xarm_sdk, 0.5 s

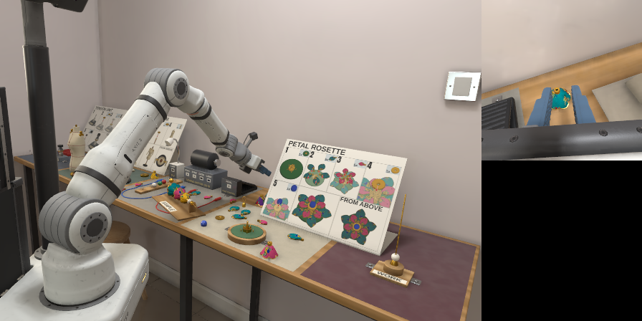R 525 618 120, 69 47 -55, 56 -83 0, 26. Base. Camera 385 -696 475, 3 97 -23, 100 -2 5
arm.set_servo_cartesian([524.9, 617.6, 120.3, -179.9, -56.9, 34.2])
arm.set_gripper_position(200)
base.move(0.0, 0.0, 0.0)

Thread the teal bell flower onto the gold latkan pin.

arm.set_servo_cartesian([547.8, 649.0, 87.2, -179.5, -56.9, 37.1])
